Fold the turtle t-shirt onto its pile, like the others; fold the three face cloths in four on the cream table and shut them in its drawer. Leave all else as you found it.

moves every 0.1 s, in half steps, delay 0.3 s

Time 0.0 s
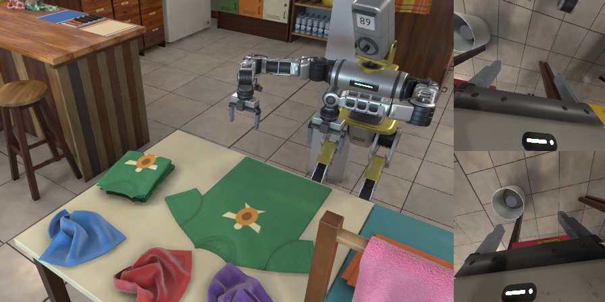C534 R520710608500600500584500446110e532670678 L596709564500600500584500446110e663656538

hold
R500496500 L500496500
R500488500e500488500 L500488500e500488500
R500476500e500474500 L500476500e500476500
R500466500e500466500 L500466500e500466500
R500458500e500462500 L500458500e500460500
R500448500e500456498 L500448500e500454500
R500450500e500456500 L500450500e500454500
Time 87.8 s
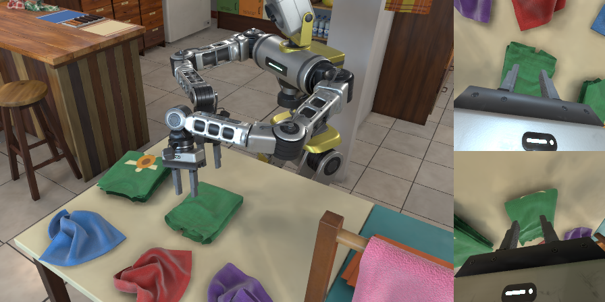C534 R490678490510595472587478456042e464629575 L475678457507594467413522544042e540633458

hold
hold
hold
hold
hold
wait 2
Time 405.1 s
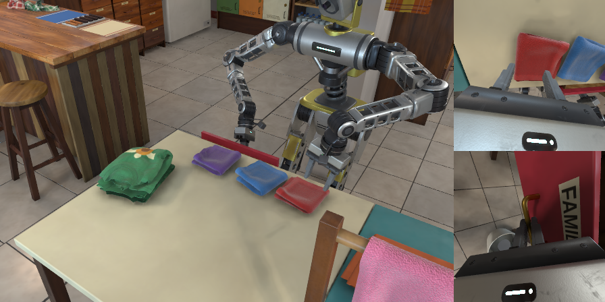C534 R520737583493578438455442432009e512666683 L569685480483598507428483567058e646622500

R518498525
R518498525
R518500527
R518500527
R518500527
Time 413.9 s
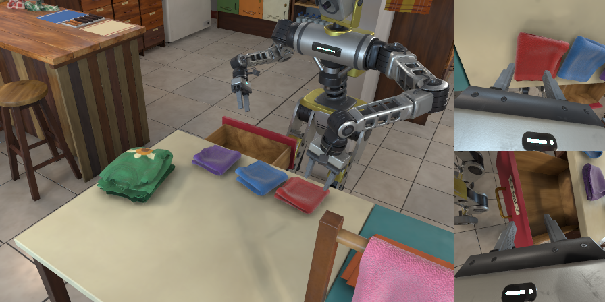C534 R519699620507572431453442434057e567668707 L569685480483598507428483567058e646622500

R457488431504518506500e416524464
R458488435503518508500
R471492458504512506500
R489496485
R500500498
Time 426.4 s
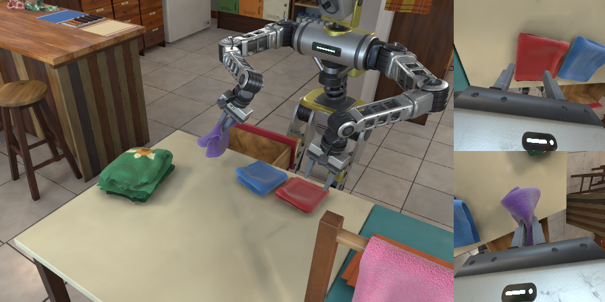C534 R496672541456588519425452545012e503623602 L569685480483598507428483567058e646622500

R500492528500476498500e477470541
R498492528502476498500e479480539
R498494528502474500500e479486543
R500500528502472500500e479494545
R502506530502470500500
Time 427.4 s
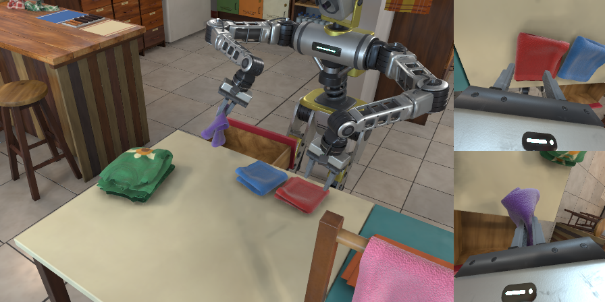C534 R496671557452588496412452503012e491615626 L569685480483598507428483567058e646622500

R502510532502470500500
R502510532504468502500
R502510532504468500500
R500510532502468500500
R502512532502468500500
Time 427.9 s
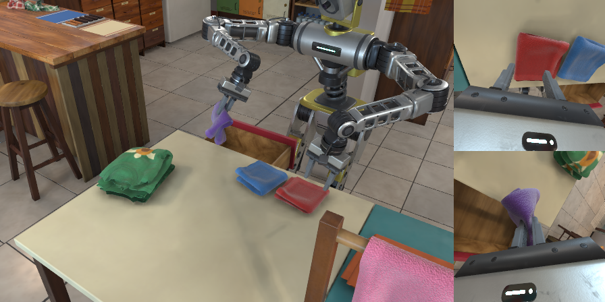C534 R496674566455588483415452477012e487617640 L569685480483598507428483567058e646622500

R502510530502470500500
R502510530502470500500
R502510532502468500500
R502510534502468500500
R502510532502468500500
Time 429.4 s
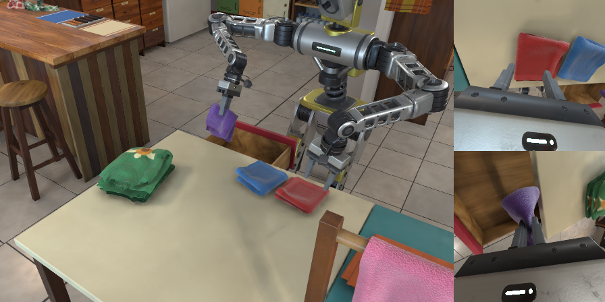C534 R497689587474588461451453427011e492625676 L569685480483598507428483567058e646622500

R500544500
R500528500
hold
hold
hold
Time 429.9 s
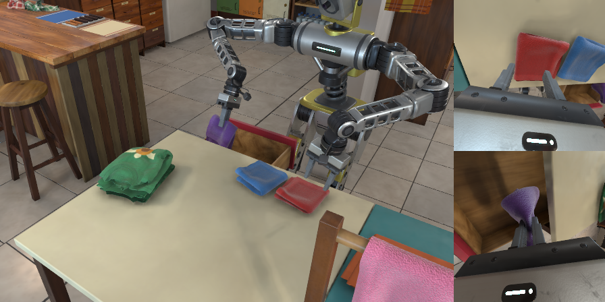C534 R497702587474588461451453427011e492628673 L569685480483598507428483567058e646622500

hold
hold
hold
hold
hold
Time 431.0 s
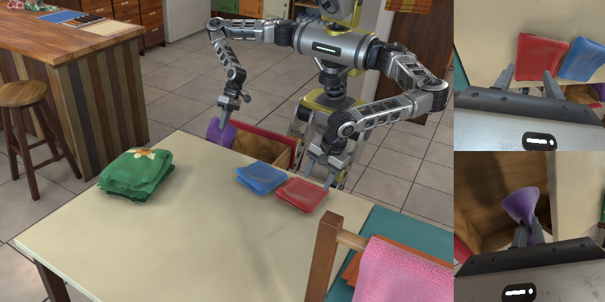C534 R497702587474588461451453427011e491629673 L569685480483598507428483567058e646622500

R488522477
R488522477498498502500
R488520477
R487516479498500502500
R487516479498500502500
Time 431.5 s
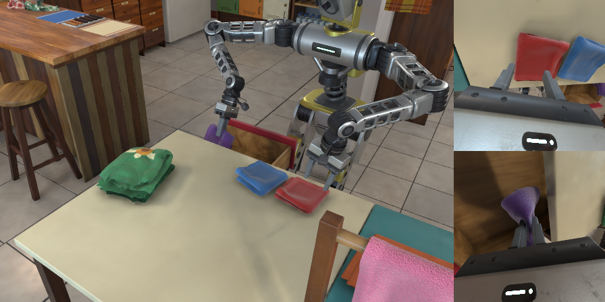C534 R494709581472587459452451428011e489631665 L569685480483598507428483567058e646622500

R487516479
R487514479498498502500
R487514483
R496512496
R507510509
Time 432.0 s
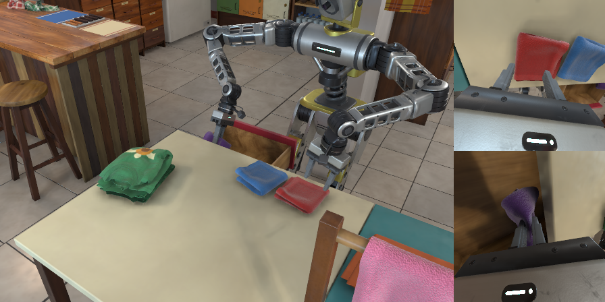C534 R490714575472586458452449428011e488633659 L569685480483598507428483567058e646622500

R513510517
R511510519
R511510517
R511510517
R511510517
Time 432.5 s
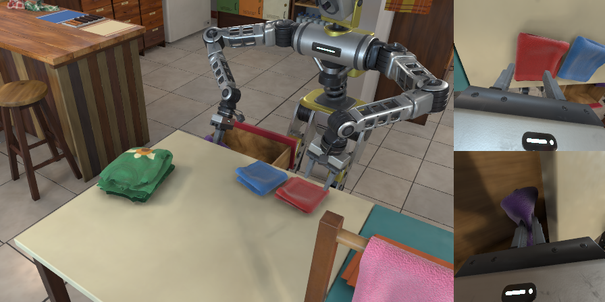C534 R491717576471586458452449429011e489635660 L569685480483598507428483567058e646622500

R511510517502500500500
R511510517
R511512517
R511514517504498496500
R511516519508498495500
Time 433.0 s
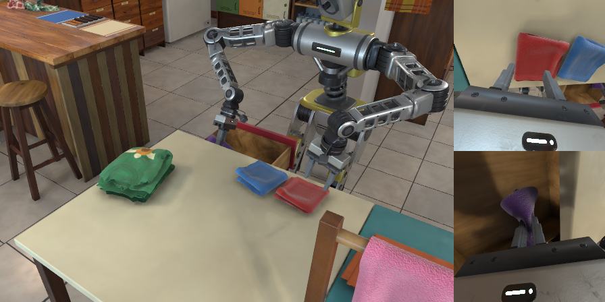C534 R494720580471586458452449428011e489636663 L569685480483598507428483567058e646622500

R511518519508498495500
R513520519508498495500
R513520519510500495500
R513520519510500495500
R509520515513498493500e497496486
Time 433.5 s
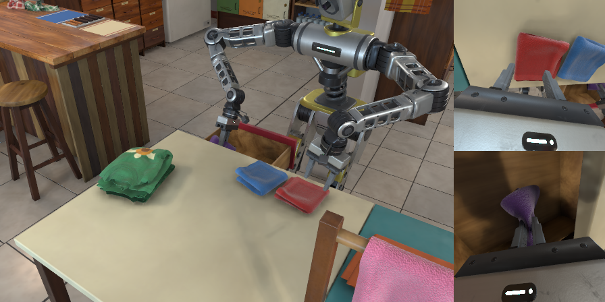C534 R497724585475589463451455426011e490637664 L569685480483598507428483567058e646622500

R507520513515498491500e495494480
R507520511515500489500e497500480
R509520511515500489500e497502480
R509518511517500489500e498502478
R507518511517500491500e498502478
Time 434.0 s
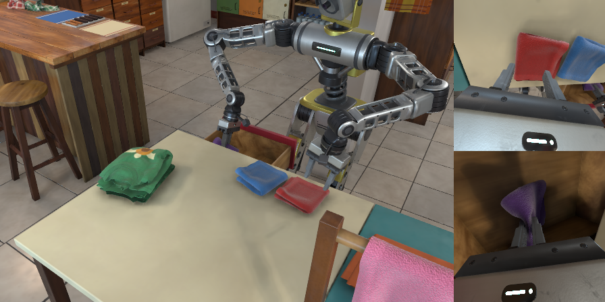C534 R500730590481594473448467421011e489637660 L569685480483598507428483567058e646622500

R506518506515500491500e498502476
R502516504513500491500e498500476
R502514504513500491500e498498476
R502514504515500491500
R502514502515500491500
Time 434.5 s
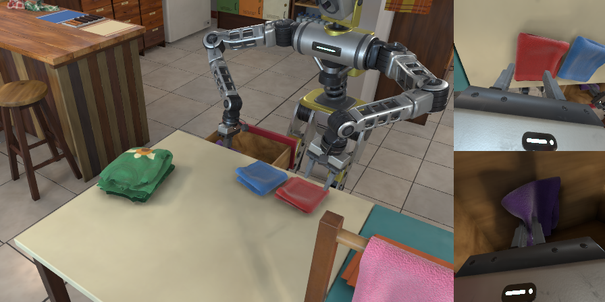C534 R501735592490598486446482418011e489638654 L569685480483598507428483567058e646622500

R502512502513500491500
R502508502508500495500
hold
hold
hold
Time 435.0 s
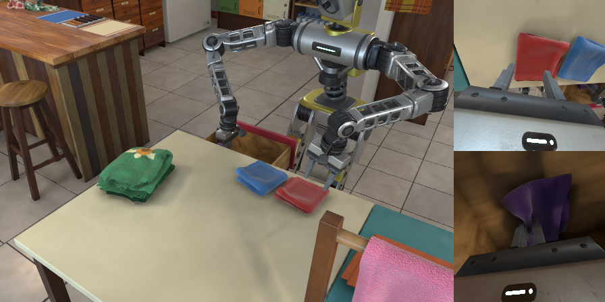C534 R502738593497600497445496417011e488638649 L569685480483598507428483567058e646622500

R504500504500500500510
R505500508500500500519
R507502511
R505500508500500500510
R505500508
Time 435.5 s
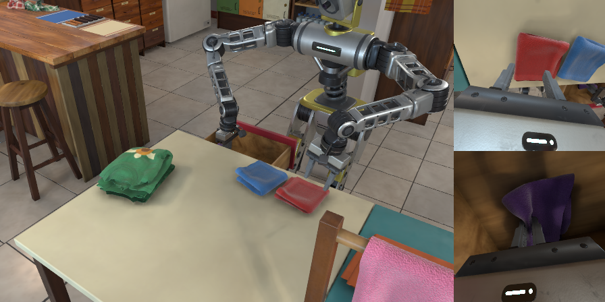C534 R503739593497600497445496417030e488638649 L569685480483598507428483567058e646622500

R505500510500500498510
R505500510
R507500509500500500509
R507502509
R505502508
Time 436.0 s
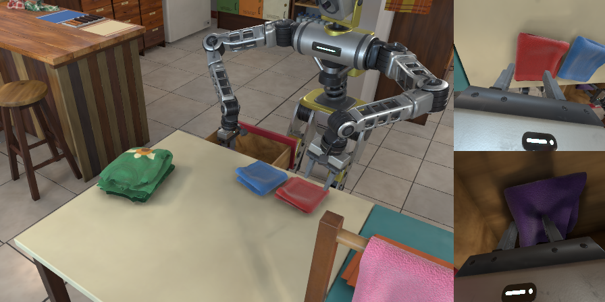C534 R504739596498600497445496417050e488638652 L569685480483598507428483567058e646622500

hold
hold
hold
R500484500
R498468498
R498462498
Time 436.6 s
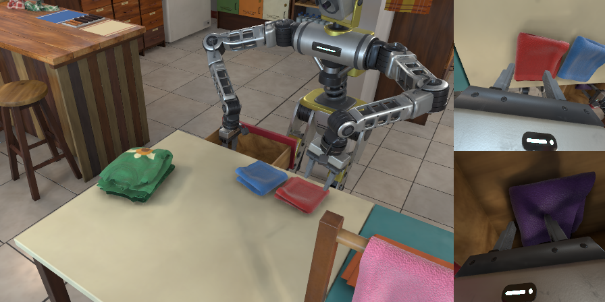C534 R505739598498600497445496417059e489639653 L569685480483598507428483567058e646622500

R498462496
R498462496
R498460498
R492452503494500494500
R485444507489500489500
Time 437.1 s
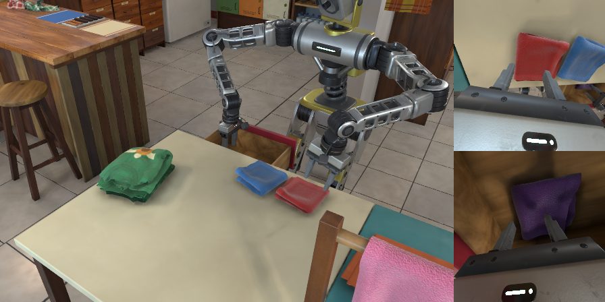C534 R505730597498600497445496417059e488634656 L569685480483598507428483567058e646622500

R483440509487500487500
R483438509489500487500
R483438509489500487500
R481442511487498487466
R474458524483498487500
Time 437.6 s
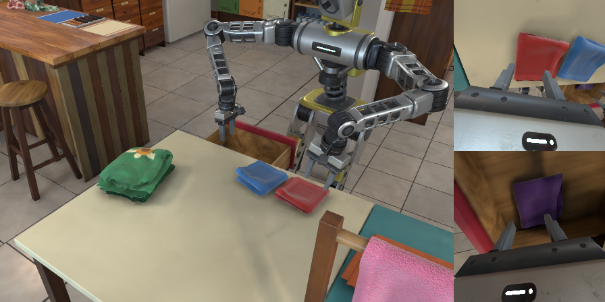C534 R502715598506599489444494417059e490628670 L569685480483598507428483567058e646622500

R465474538479496486500
R461480543477496486500
R461482543477496484500
R463482544477494484500
R463480544477494486500
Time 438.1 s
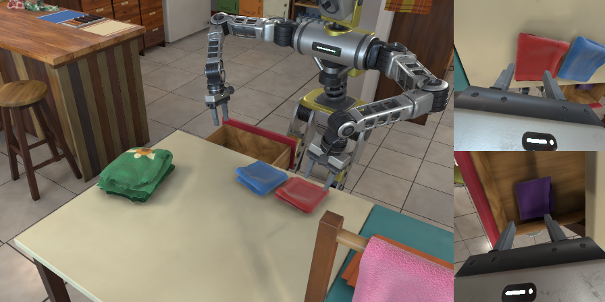C534 R495703605518594473445487418059e499625688 L569685480483598507428483567058e646622500

R463480546477496486500
R465482542479496486500
R478488525486496493500
R493496508496498498500
hold
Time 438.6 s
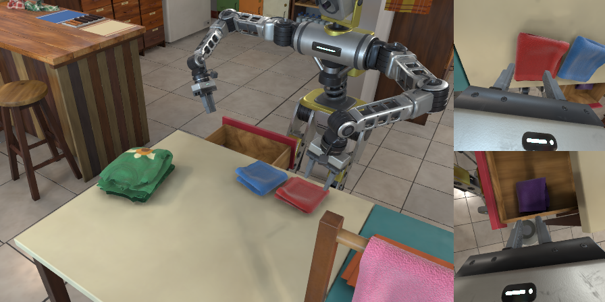C534 R484697618532583454445476420025e506625698 L569685480483598507428483567058e646622500

hold
hold
hold
L500502500494528502500
L500506500490556503500
L500506500488566503500
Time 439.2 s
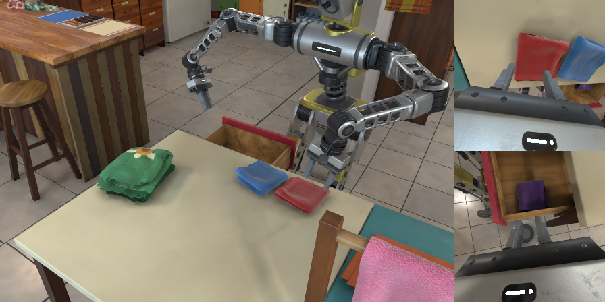C534 R482696620534580451446474420025e506625698 L569685480483598507428483567058e646622500

L500506500488566505500
L498506500488566505500
L500506500486566503500
L500506500486566503500
L500506500488566505500
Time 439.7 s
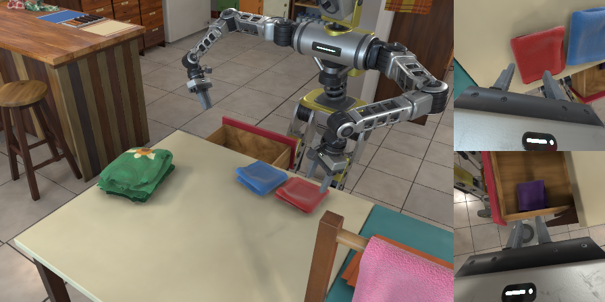C534 R482696620534580451446474420025e506625698 L569687480483598506472489595058e646624500

L500506500488566505500
L500506500486564503500e502500500
L500506500486564503500
L498506500488566503500
L500506498488566503500
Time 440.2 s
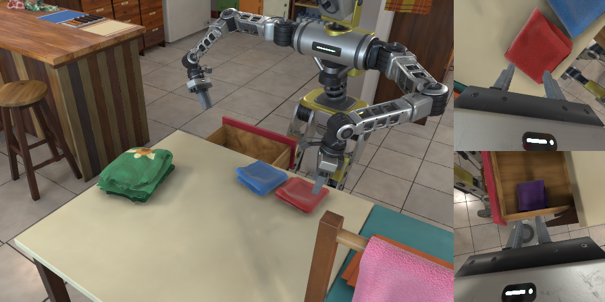C534 R482696620534580451446474420025e506625698 L569688480482598504535502594058e646625500

L500506500488566503500
L500506500490564503500
L500506500490564503500
L502508500490566503500
L502508500488566503500e502496500
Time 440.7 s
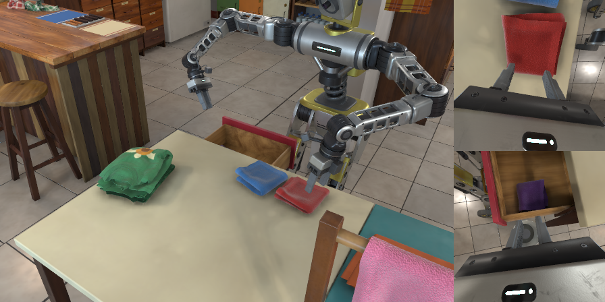C534 R482696620534580451446474420025e506625698 L569690480482598504583513554058e646626500

L500506500488564503500
R500500500 L500506500490566503500
L500508500490566503500
L502506500488564503500
L502506500488564503500
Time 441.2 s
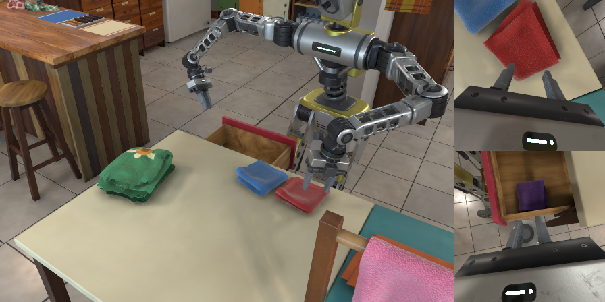C534 R482696620534580451446474420025e506625698 L569692480481598505598519493058e646627500

L500506500490560501500
L500504500494538502500
hold
hold
hold
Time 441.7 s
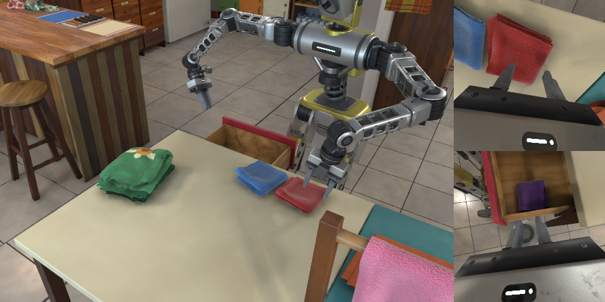C534 R482696620534580451446474420025e506625698 L569694480482598506577518439058e646628500

L500512500
L500522500498500498500
L500526500
L500524498
L500524498
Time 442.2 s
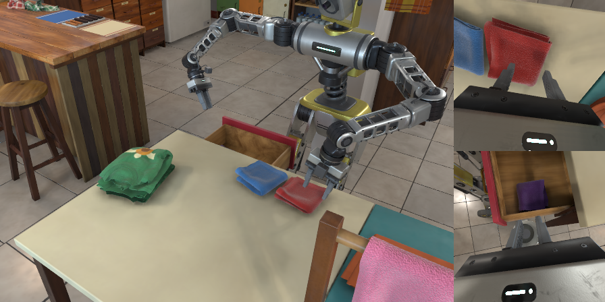C534 R482696620534580451446474420025e506625698 L569695480482598506576518437058e646629500

L500524500
L500514500
hold
hold
L500502500
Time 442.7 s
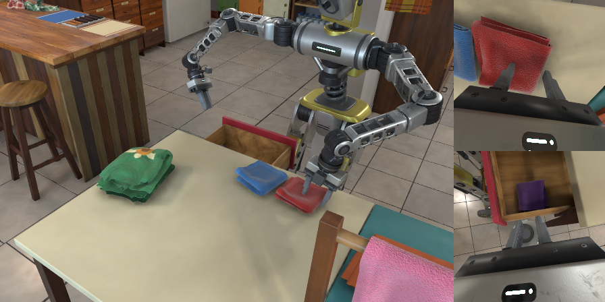C534 R482696620534580451446474420025e506625698 L569702480483598506576517437058e645632501

hold
L500504500
L500504500
L500504500
L500504500
L500506500500500500496
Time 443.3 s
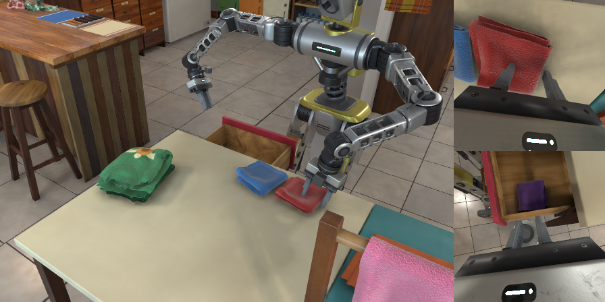C534 R482696620534580451446474420025e506625698 L569702480483598505576517437058e645632501

L498504502
L498504504500500500496
L496504504
L496504502500500498494
L496504504
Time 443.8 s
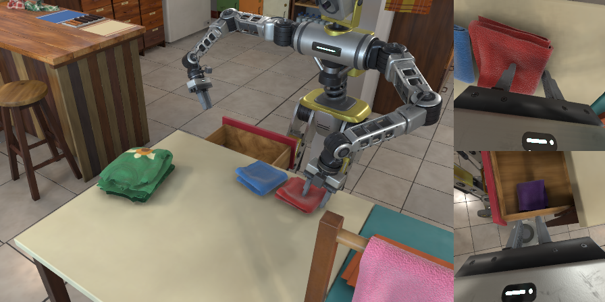C534 R482696620534580451446474420025e506625698 L569703480482598506576517437051e644632501

L498506504500500500497
L496506504
L496506504500500498496
hold
L498506504500500500496
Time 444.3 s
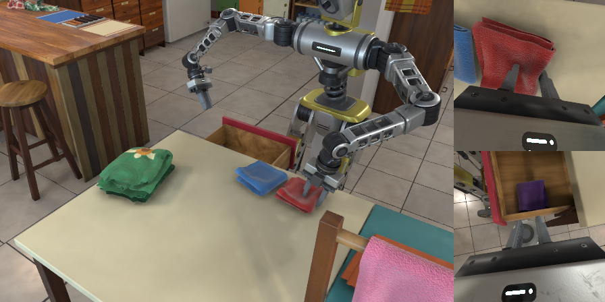C534 R483696620534580451446474420025e506625698 L568703481482598506576518437042e644633501

L496506504
L498506504500500498497
L496506504
L496508504498500498495
L496506504
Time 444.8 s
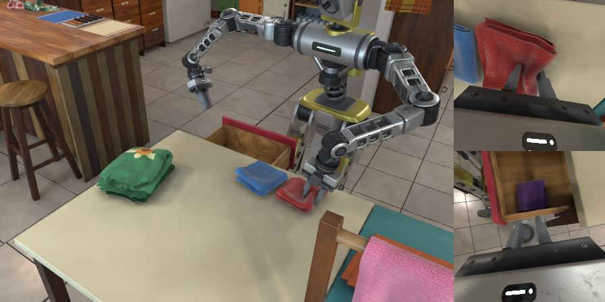C534 R483696620534580451446474420025e506625698 L567703481482598506576518437031e643633501

L498506504500500500496
L498508504
L498508504500500498496
L496506506
L496508506500500500493
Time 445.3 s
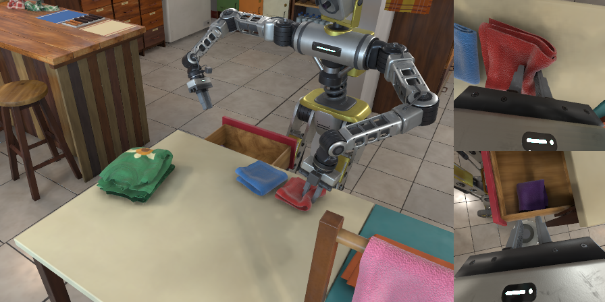C534 R482696620534580451446474420025e506625698 L566703482482598505576517437023e642633501

L496508506
L498508504500500498492
L496506506
L496508506500500498492
L496510506502500500492
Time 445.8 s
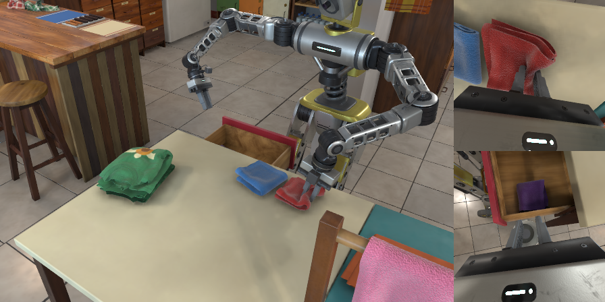C534 R483696620534580451446474420025e506625698 L565702483482598505576517437015e642632501

L496510506502500500493
L498510506502500500493
L500510506500502498494
L500510504
L500510504502500500500
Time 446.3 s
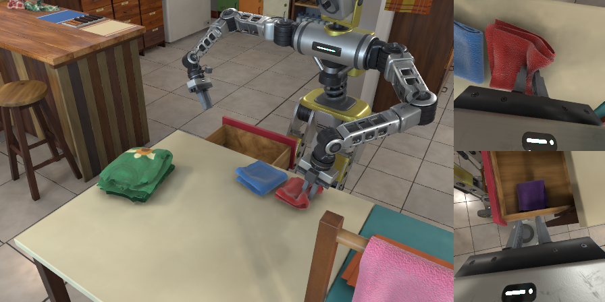C534 R483696620534580451446474420025e506625698 L564701483482598505576517437013e641632501

L500508502
hold
hold
L500494502502500500500
L500488502504500502500
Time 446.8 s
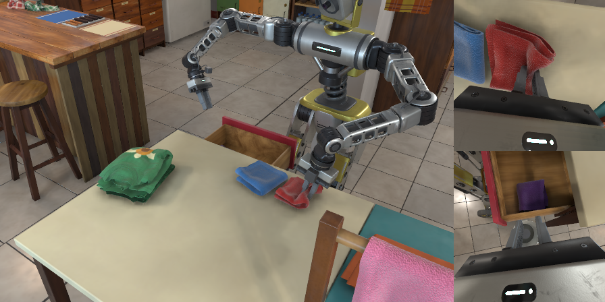C534 R483696620534580451446474420025e506625698 L564701483482598505576517437013e641632501

L500484502506500504500
L500480502506500504500
L500476500506500504500
L500474498506500506500
L500468500505500508500
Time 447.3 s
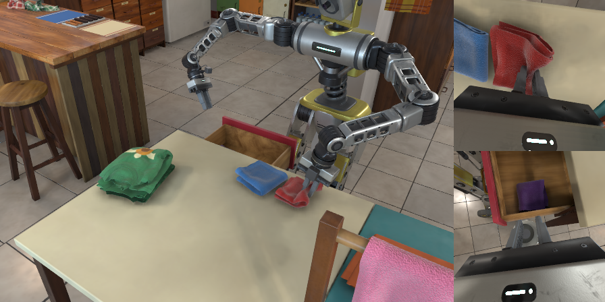C534 R482696620534580451446474420025e506625698 L564698484480598509575521437013e643631501

L502462502507500509500
L502460500509500509500
L502460500509500509500
L502458500507500509500
L502458500507500511500
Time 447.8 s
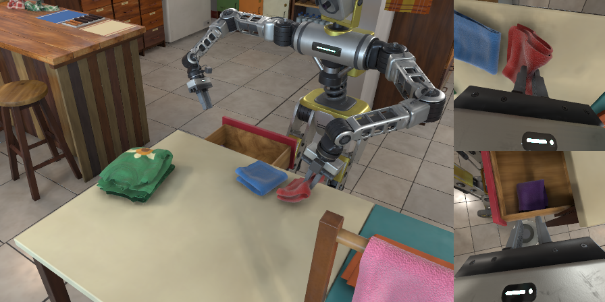C534 R482696620534580451446474420025e506625698 L564689484474595514573529439013e646629500

L502458502509500511500
L504460502509500509500
L502458506506496506500
L499456514504490504500
L497454518504488504500
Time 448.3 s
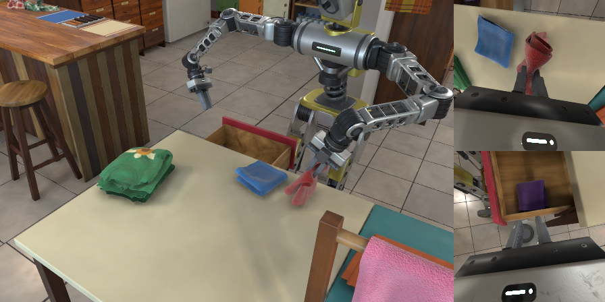C534 R482696620534580451446474420025e506625698 L565677484466592521571540442013e650627500

L497458514504490504500
L497474508
L500492504502496502500
hold
hold
